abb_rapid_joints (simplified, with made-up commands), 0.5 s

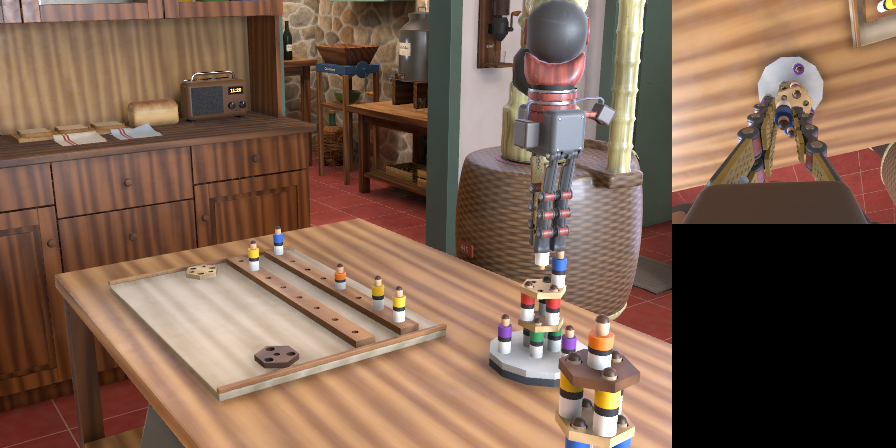R joints -58 23 26 77 0 54 59, 370 553 208, 0 0 -100, 0 -100 0, 18. Torso joints 268. Base. Camera 982 1478 537, -30 -91 -28, -95 32 -2
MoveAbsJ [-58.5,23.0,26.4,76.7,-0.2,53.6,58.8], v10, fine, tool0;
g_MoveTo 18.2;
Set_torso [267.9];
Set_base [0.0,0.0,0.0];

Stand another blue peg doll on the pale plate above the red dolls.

MoveAbsJ [-58.5,24.8,28.2,77.0,-0.2,49.6,58.7], v80, fine, tool0;
g_MoveTo 0.2;
Set_base [0.2,0.1,0.0];
